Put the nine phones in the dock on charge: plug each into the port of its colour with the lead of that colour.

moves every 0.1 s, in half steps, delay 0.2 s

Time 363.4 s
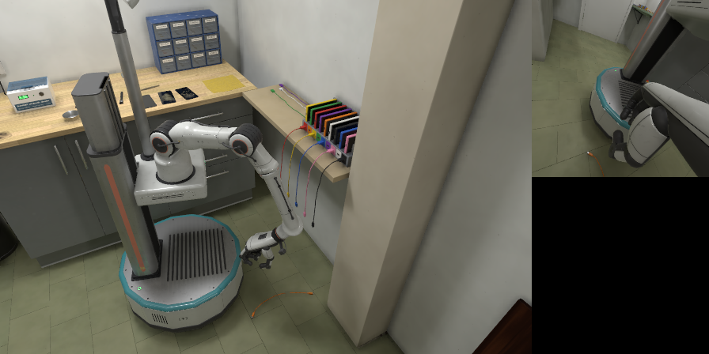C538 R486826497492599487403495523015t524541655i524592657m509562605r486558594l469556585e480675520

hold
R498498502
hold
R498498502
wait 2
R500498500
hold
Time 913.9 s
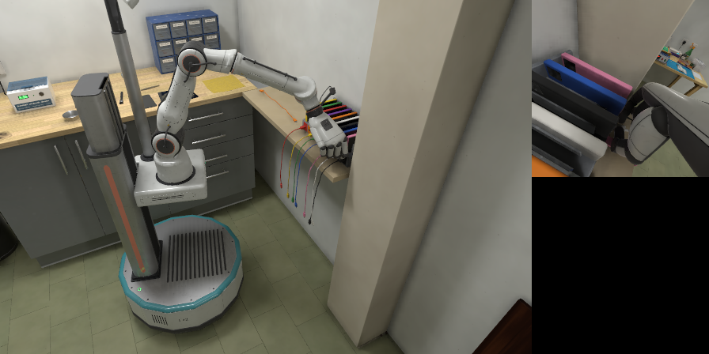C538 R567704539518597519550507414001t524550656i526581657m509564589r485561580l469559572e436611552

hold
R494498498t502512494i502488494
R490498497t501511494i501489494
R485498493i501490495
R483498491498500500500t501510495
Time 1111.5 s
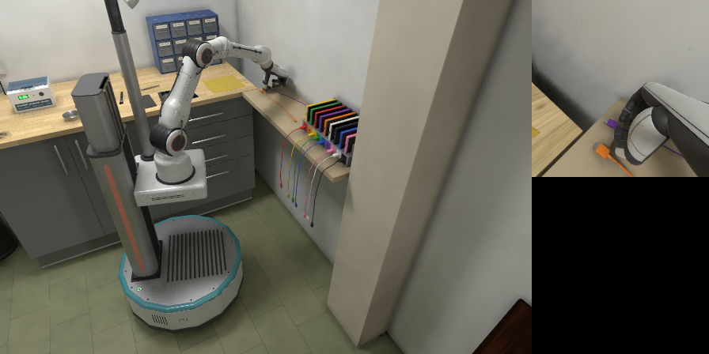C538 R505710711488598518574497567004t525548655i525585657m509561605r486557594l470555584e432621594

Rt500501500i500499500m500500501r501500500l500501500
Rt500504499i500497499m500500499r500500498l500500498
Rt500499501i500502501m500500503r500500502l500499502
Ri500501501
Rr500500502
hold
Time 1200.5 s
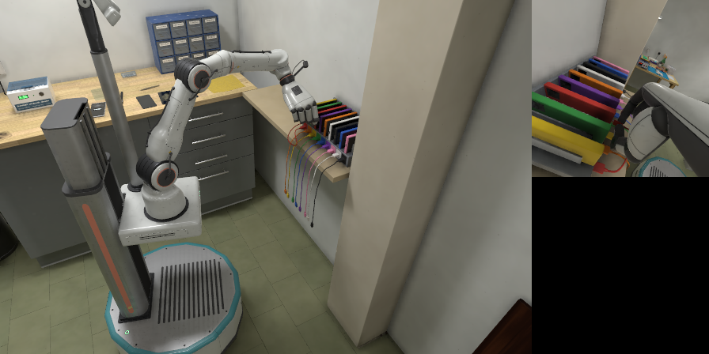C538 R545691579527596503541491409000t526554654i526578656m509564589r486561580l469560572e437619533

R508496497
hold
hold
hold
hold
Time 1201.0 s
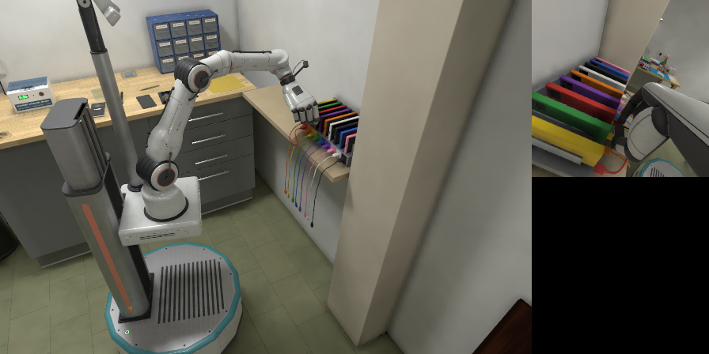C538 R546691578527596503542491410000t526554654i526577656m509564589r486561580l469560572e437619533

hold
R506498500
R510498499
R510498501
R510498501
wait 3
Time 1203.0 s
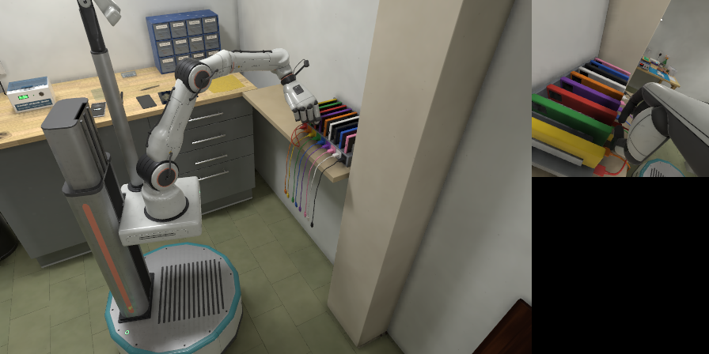C538 R546689578527596503542491410002t526550654i526583656m509564590r486560580l469559573e437619533

R485482493m500500503
R473478488t500498500i500502500m500500503r500500503l500500502
R454476482500502502500t500497500i500503501m500500503r500500503
R436478475500504502500r500500503l500500502
R417486471498506504500i500501500r500500503l501500502
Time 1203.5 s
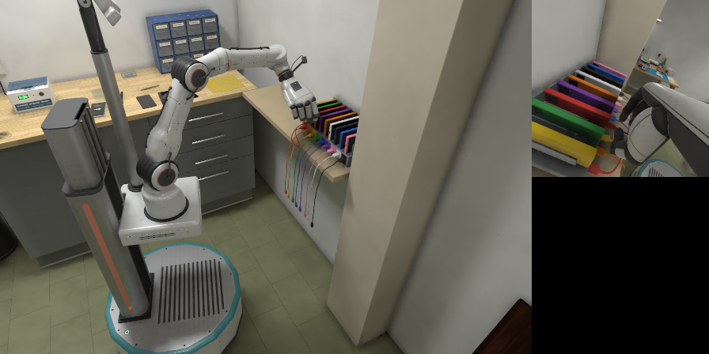C538 R543685577527596503542491410006t524546655i525587656m509561602r486557589l469556580e434616530

R403498468497506506500l501500502
R391518467495502506500r500500502
R381534466491500507500m500500501l500499502
R387550469485496509500
R398564476479490512500
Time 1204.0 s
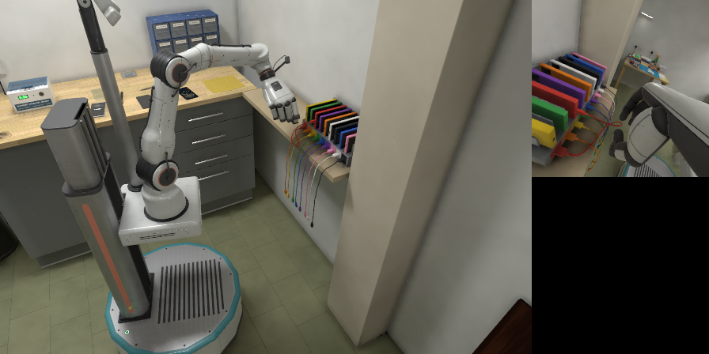C538 R520684569524597501539491409011t524543655i525589656m509561605r486557593l470556583e421608520

R416576485475482514500l501500500
R433584491469478517500
R452588496463474517500
R466592501459470519500
R478592506457466520500
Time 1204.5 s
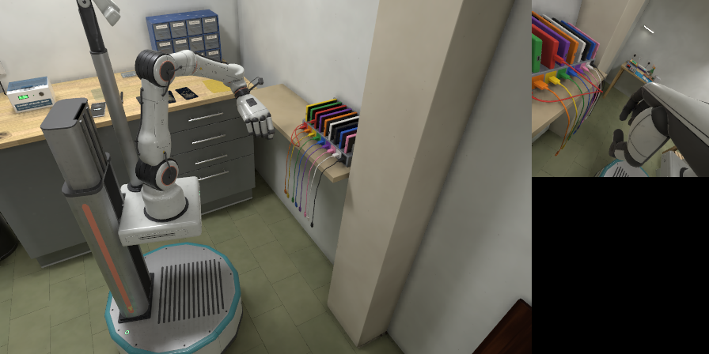C538 R495702563517597484552477418011t524543655i525589656m509561605r486557594l470555584e413606517

R487596509455464520500
R491596509455464520500
R493594509457464520500
R497594510457464520500
R505592512457464520500
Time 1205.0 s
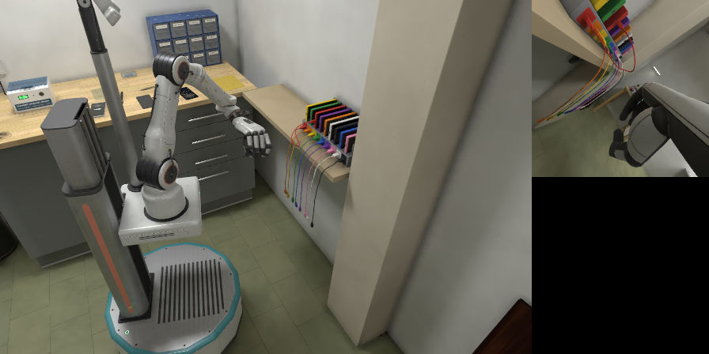C538 R489727563513585449578460452011t524543655i525589656m509561605r486557594l470555584e420615538

R511584509459466519500
R515574509465468517500
R517560507473474512500
R519546507479478510500
R514528505487486507500
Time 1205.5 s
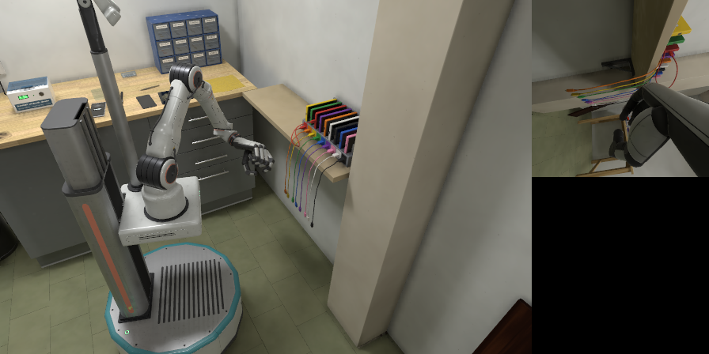C538 R491749565521561423593464496011t524543655i525589656m509561605r486557594l470555584e426632559

R508516501492492505500
R504506500498496502500
hold
R500498498
hold
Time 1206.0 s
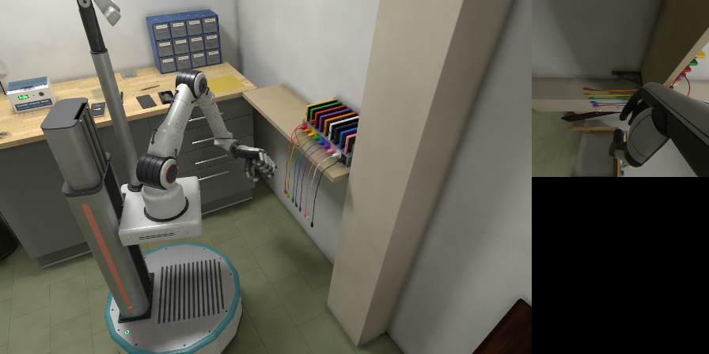C538 R495757566526551418595470512011t524543655i525589656m509561605r486557594l470555584e428640565

hold
R506508503496496500500
R515520509490492503500
R527538516483486507500
R538552525477480510500
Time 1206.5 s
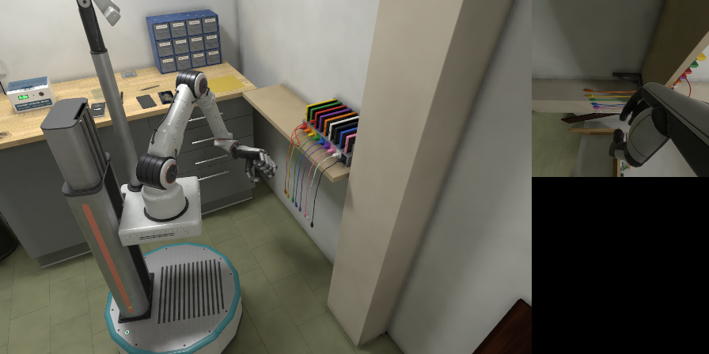C538 R496758566528550418594471515011t524543655i525589656m509561605r486557594l470555584e428640565

R551568532469474513500
R555576534465470515500
R553574530467472515500
R544564526473474512500
R532544519481480510500
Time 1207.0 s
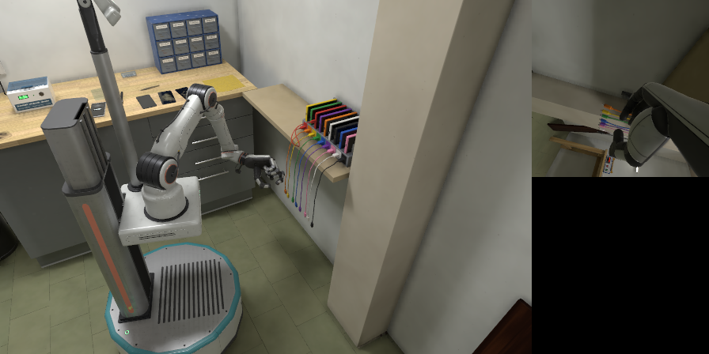C538 R508773574541530414591488539011t524544655i525589656m509561605r486557594l470555584e434658573

R519526512488486505500
R510510505496492502500
hold
R500498498
hold
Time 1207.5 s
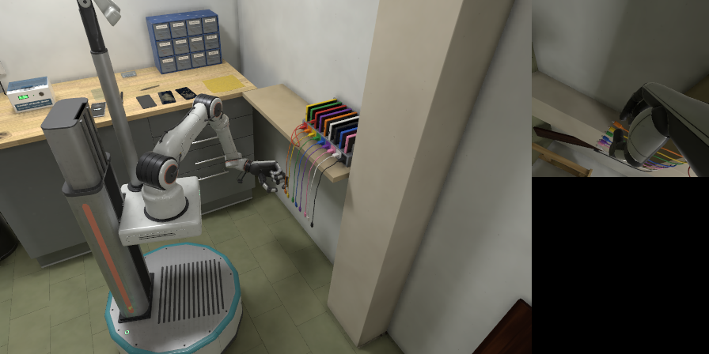C538 R515782579550520415586500551011t524544655i525589656m509561605r486557594l470555584e438670576

hold
hold
hold
R498498500
hold
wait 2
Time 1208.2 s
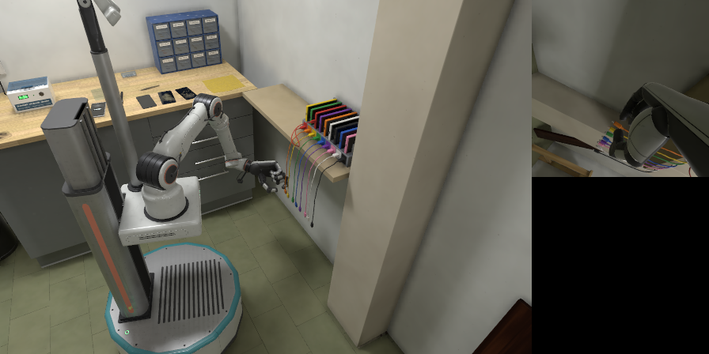C538 R515782579550521416586500551011t524544655i525589656m509561605r486557594l470555584e438670576

R506498498502500498500
R512494495503500494500
R517492493505500490500
R521492488507500487500
R519494484505500490500
R514494481
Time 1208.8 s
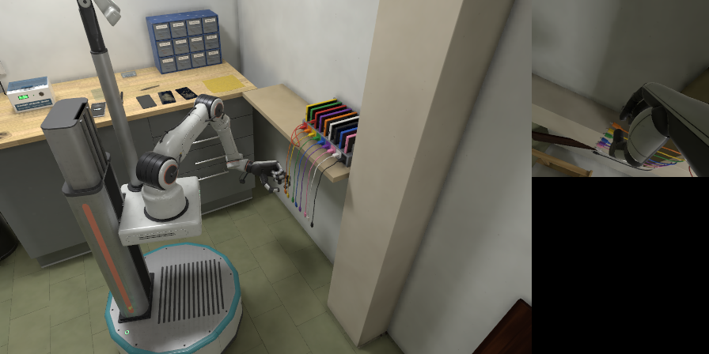C538 R518781578551521416586494551011t524544655i525589656m509561605r486557594l470555584e439670576

R509496483500500498500
R505498488
R501498492
hold
hold
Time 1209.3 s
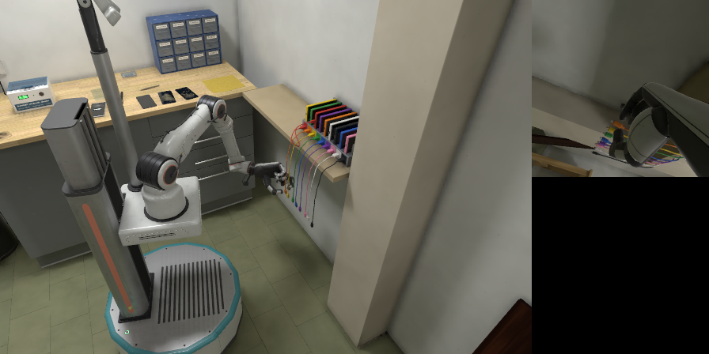C538 R522780574551520417586490550011t524544655i525589656m509561605r486557594l470555584e442671574

Rt500503500i500497500
Rt500505500i500495500
hold
Rt500504500i500495500
Ri501495500
Rt500502500i501495500
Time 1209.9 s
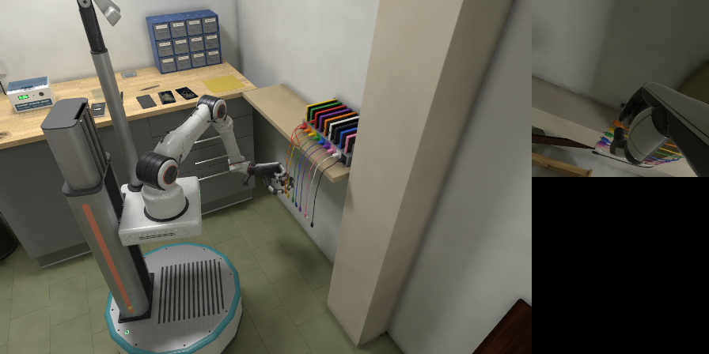C538 R522780574551520417586490550004t524548655i525585657m509561605r486557594l470555584e442671574

Rt500503500i501495500
Rt500504500i500495500
Rt500504500i500495500
Rt500502498i500497498
Rt501510494i502490493m500500496r500501497l500500497
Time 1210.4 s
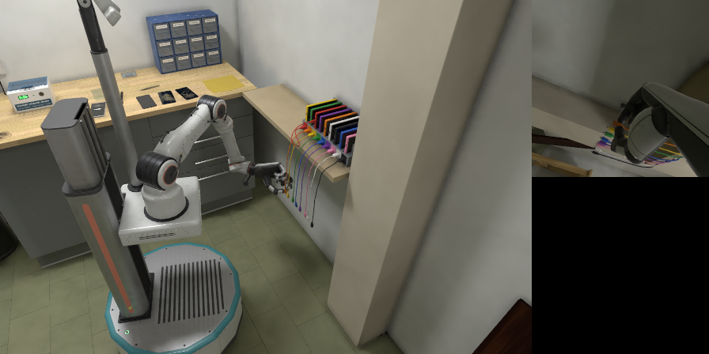C538 R522780574551520417586490550000t524552655i526579657m509561605r486557594l470555584e442671574

Rt503517490i504484489m500499495r500500496l501500496
Rt503519490i504482489r500500496
Rm500500495r500500496l501501496
Ri504481489m500500495r500500496
Rr500500496l501501497
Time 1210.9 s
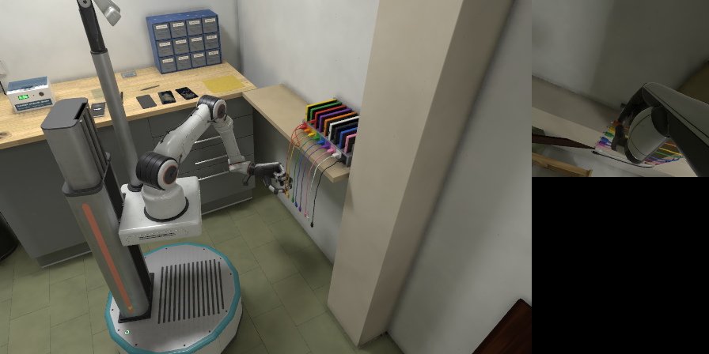C538 R522780574551520417586490550000t524553654i526577656m510561601r486557590l470556581e442671574

Rm500500496r500501496l500501497
Rt503519490m500500496r500501496l500501497
R494494497502502498500
R485488493504502498500m500501496r499501496l500501497
R471480486508504497500
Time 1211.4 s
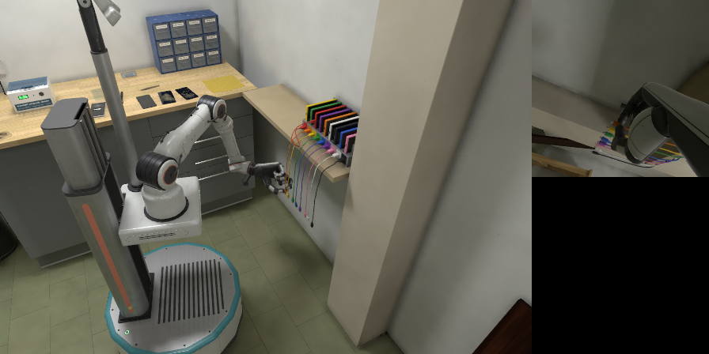C538 R522780574551520417586489550000t524553654i526577656m510561593r486558584l470558575e442671574

R458472481512508497500
R448458478516512495500m500502498r500502498l500501499
R440446473521518492500
R434436473527524490500
R436430475533528487500
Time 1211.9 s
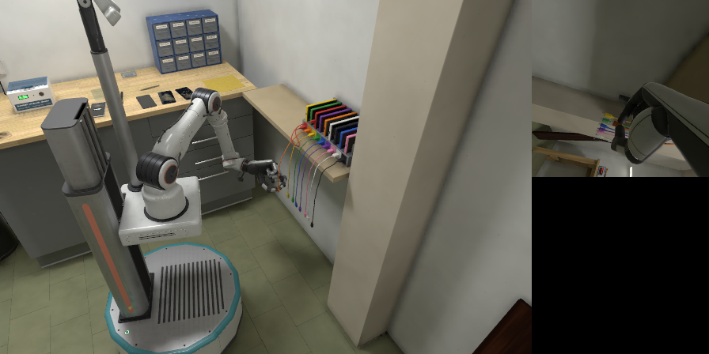C538 R511773570547528416588481543000t524553654i526577656m510563589r486559580l469559573e438663574

R442420477537532485500
R450418478541534485500
R459414483545536484500
R467410485547538484500
R478406482547540484500
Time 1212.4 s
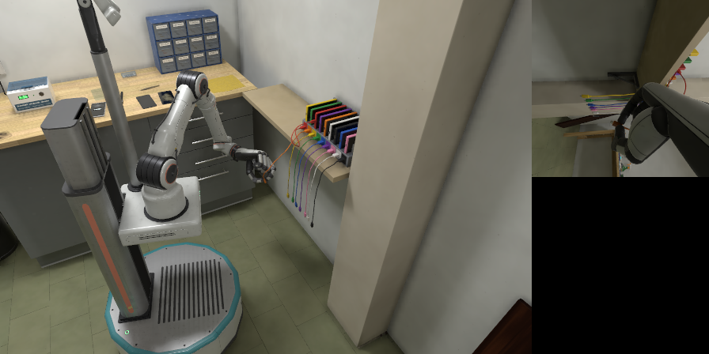C538 R495755563530553421592461509000t524553654i526577656m510564589r486560580l469559572e428641566

R486402481547540482500
R494400480547540482500
R502400478547538484500
R510398477547538484500
R516394477549538482500
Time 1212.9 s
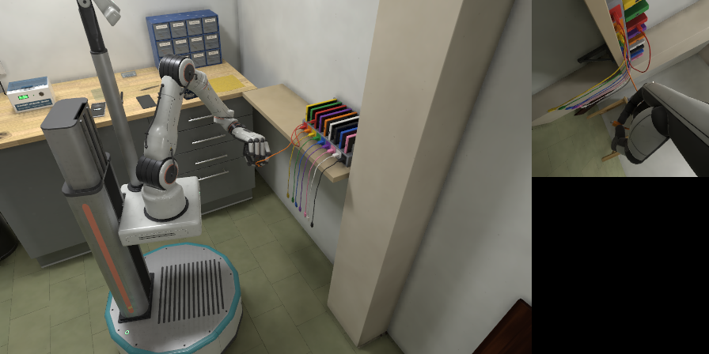C538 R490732560517581444580456459000t524553654i526577656m510564589r486560580l469559572e422619544

R522398476547536482500
R528400478543536484500
R541404481539532487500
R555410485533528487500
R575416490527522490500
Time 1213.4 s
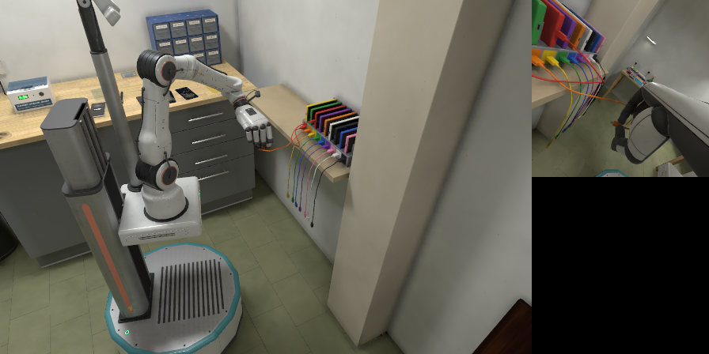C538 R496705556516597480554474420000t524553654i526577656m510564589r486560580l469559572e414606518

R590424497521518492500
R606440501516514495500
R613460505510510499500
R613478507504506502500
R605494507500504502500
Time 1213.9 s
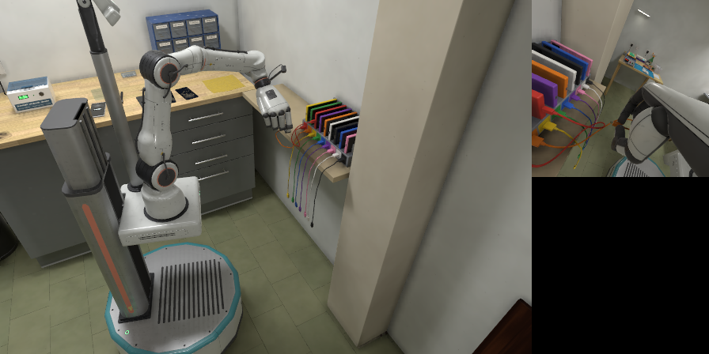C538 R520686557520598498537491408000t524553654i526577656m510564589r486560580l469559572e417606514

R591508509498502502500
R573518508498500502500
R553518506498500500500
R536516503498498500500
R520510500
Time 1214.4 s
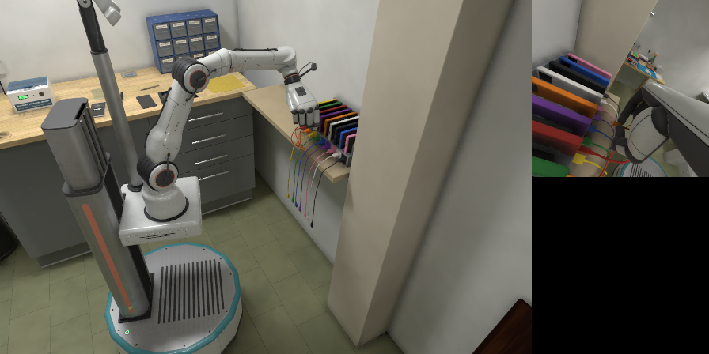C538 R544687559515599497534492406000t524553654i526577656m510564589r486560580l469559572e437616526

R510506501
hold
hold
R498498498500500498500
hold
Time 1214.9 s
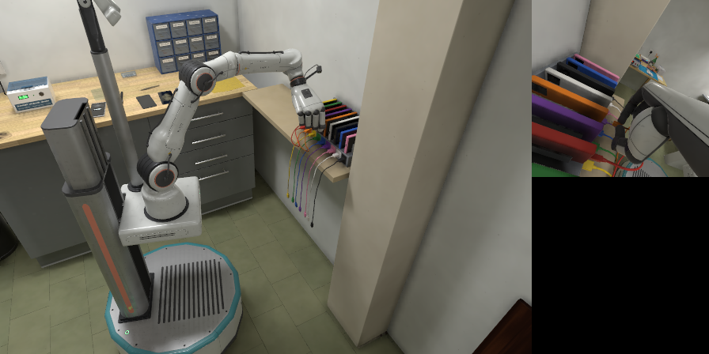C538 R548689560515599496535492407000t524553654i526577656m510564589r486560580l469559572e441619529

hold
R504502500500500498500
R512504503498500496500
R515504507498500496500
R512502505498500496500
